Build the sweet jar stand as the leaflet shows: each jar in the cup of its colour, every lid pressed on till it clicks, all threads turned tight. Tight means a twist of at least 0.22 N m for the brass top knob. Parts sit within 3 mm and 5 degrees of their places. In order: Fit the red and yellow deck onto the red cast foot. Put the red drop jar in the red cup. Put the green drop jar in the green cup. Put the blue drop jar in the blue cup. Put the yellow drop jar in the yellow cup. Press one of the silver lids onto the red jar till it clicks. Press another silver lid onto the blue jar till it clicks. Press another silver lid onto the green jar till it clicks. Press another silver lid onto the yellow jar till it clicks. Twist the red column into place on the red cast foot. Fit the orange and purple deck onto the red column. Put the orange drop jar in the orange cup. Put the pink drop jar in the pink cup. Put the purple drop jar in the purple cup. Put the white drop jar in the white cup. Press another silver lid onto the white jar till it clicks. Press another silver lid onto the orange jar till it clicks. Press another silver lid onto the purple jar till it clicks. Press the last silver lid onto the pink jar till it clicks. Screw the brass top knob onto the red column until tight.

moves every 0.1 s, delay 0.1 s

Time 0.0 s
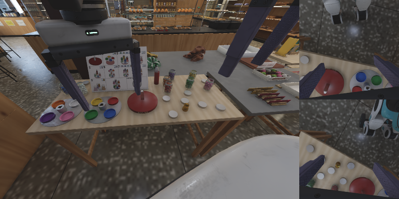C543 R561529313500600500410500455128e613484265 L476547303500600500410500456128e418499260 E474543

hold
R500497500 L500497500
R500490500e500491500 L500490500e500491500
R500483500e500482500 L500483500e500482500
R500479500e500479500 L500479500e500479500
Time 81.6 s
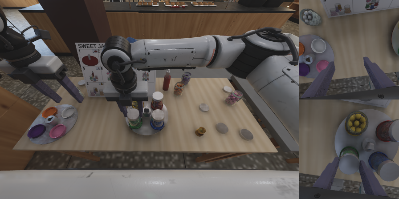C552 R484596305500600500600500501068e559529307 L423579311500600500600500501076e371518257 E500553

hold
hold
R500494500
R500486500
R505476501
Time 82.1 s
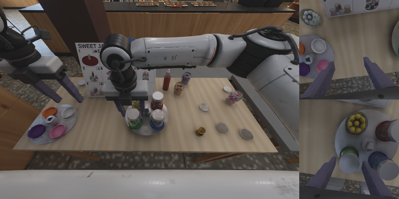C552 R484594305500600500600500501068e559529307 L423579311500600500600500501076e371518257 E500553

R512468503
R523472506
R535484510500500500506
R548497513
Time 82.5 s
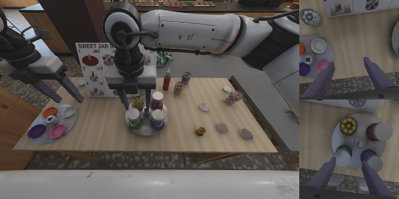C552 R494582308499600501600501501068e569523306 L423579311500600500600500501076e371518257 E500553

R558506515
R562511516
R563512517
R563511517
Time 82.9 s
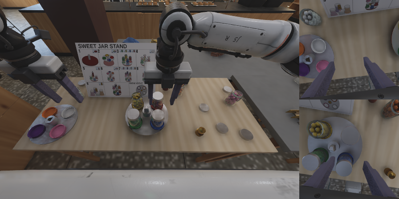C552 R517585314499600501600501501074e588526302 L423579311500600500600500501076e371518257 E500553

R563511516
R563511517
R563511517
R563512517
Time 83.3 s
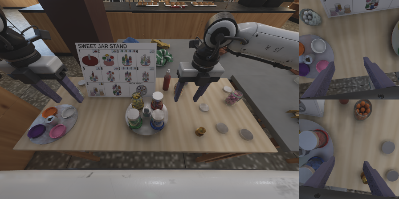C552 R544590321499600500600501501074e610530290 L423579311500600500600500501076e371518257 E500553

R563513516
R557520515
R550530514
R536538510e509509487
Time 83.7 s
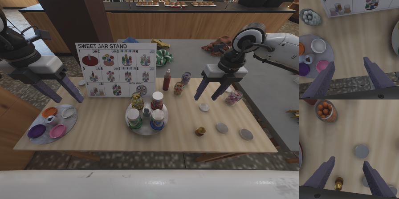C552 R570598328499600500600501501074e623534276 L423579311500600500600500501076e370518257 E500553

R522542506
R511536503
R505526501
R501513501
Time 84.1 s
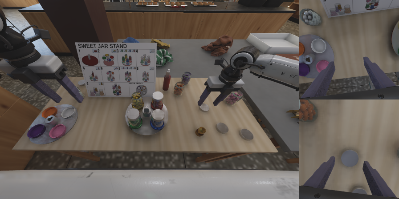C552 R580614330500600500600500501074e626539272 L423579311500600500600500501076e371518257 E500553

hold
R499500500
hold
hold
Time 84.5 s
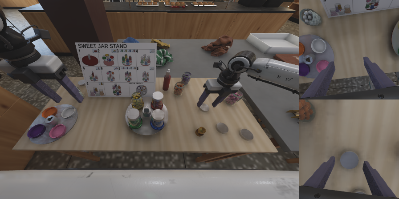C552 R580616330500600500600500501074e626540272 L423579311500600500600500501076e371518257 E500553

R500505500
R500512501
R500516501
R500515501
R500509501
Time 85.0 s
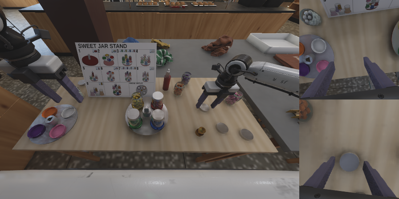C552 R580620331500600500600500501074e626541272 L423579311500600500600500501076e371518257 E500553

hold
hold
R500500500500500500460
R500500500500500500460
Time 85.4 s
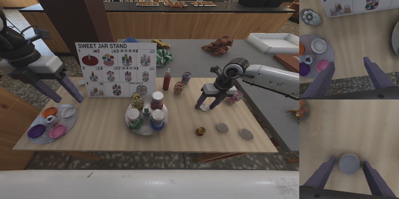C552 R580622331500600500600500501074e626542272 L423579311500600500600500501076e371518257 E500553

R500500500500500500460
R500500500500500500460
R500500500500500500490
R500500500500500500490
R500500500500500500490
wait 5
R500491500
R499480500
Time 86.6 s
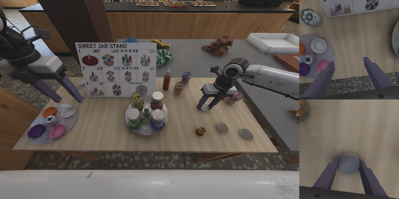C552 R580623331500600500600500501053e626542272 L423579311500600500600500501076e371518257 E500553

R496466500
R492457500
R481454500
R467457500e487482520
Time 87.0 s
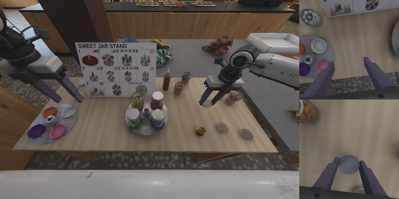C552 R578609331500600501600500501053e626538273 L423579311500600500600500501076e371518257 E500553

R454466500
R444475500
R439483500
R437486500
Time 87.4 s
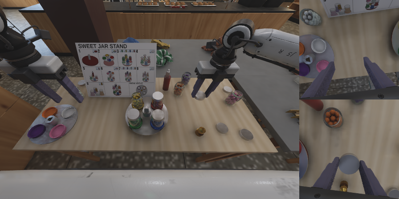C552 R559594331500600500600500501053e617532284 L423579311500600500600500501076e371518257 E500553

R436487500
R436487500
R437487500
R437487501
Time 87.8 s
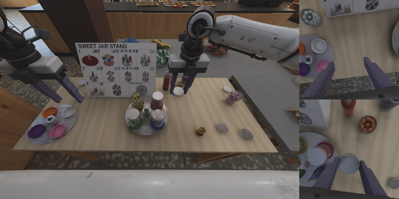C552 R531588331500600500600500501053e598529298 L423579311500600500600500501076e371518257 E500553

R436487501
R437488500
R443491500
R450497501
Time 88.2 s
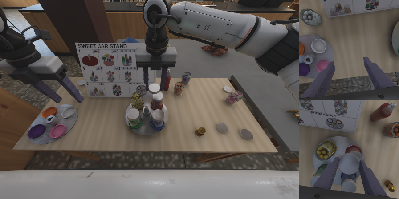C552 R503582331501600500600499501053e573525305 L423579311500600500600500501076e371518257 E500553

R463509501
R476521501
R488523501
R495519500
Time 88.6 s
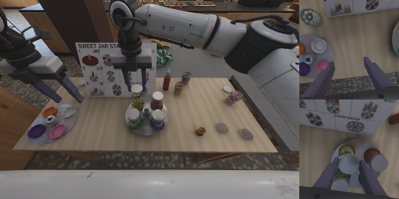C552 R486585331500600500600500501053e556526306 L423579311500600500600500501076e371518257 E500553

R499511500
hold
hold
hold
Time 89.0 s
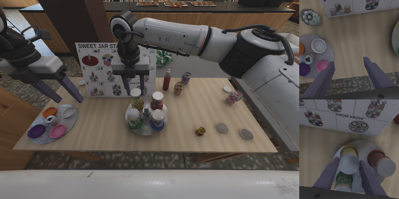C552 R485591331500600500600500501053e556529306 L423579311500600500600500501076e371518257 E500553

R500504500
R500509500
R501512500
R501511500
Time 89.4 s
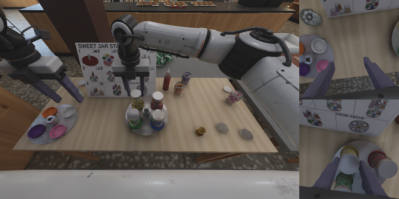C552 R485593331500600500600500501053e556530306 L423579311500600500600500501076e371518257 E500553

R500510500
R499509501
R500510501
R500511501
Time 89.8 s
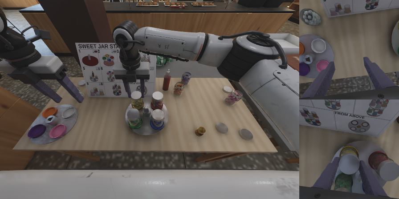C552 R485596331500600500600500501053e556532307 L423579312500600500600500501076e370518258 E500553

R500511501
hold
R500508501
R500505501
R500504501
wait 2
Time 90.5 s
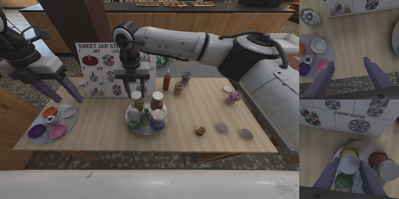C552 R485596331500600500600500501053e556532307 L423579311500600500600500501076e371518258 E500553

R500500500
hold
hold
hold
R500500501500500500515
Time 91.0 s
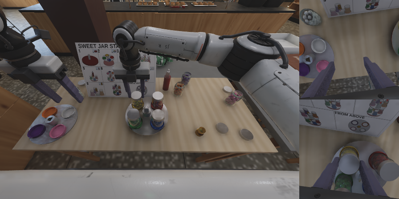C552 R485596331500600500600500501053e556532307 L423579311500600500600500501076e371518257 E500553

hold
hold
hold
hold
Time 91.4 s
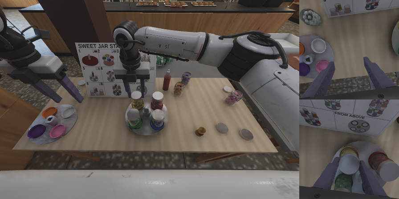C552 R485596331500600500600500501063e556532307 L423579311500600500600500501076e371518257 E500553

hold
R500497500
R501490501
R505483505
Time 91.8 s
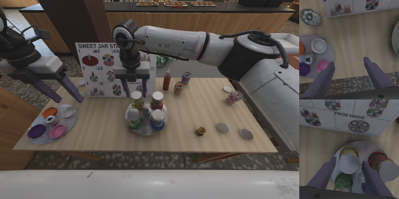C552 R485595331500600500600500501068e556531306 L423579311500600500600500501076e371518257 E500553

R515480513501500500500
R527480523502500500492
R538481534503500500500
R545482542503500500500
